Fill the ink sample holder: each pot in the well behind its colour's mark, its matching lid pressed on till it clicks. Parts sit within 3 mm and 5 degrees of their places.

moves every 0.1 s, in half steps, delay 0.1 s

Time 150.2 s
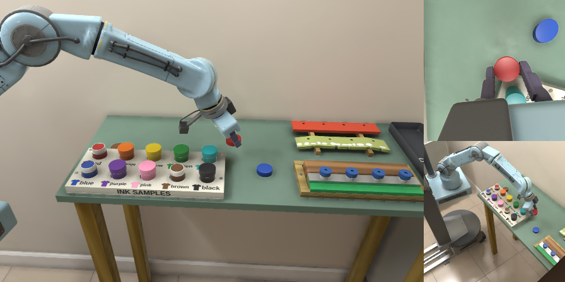C534 R510621428540589519543500410040e416544399

R393478489499478502500
R394482490499478502500
R397486490499480502500
R394490490500480500500
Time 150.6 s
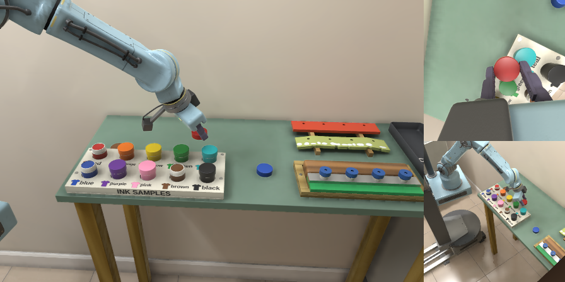C534 R488616426537590525556500417040e402528391

R397494490500480500500
R396498489499478502500
R397500490499478502500
R394502490500478503500
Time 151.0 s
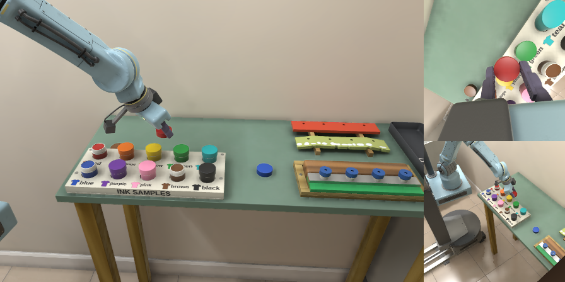C534 R465614424533590530568499427040e389517383

R396504489502480501500
R398508488500480500500
R399510491499480502500
R410512492499482502500
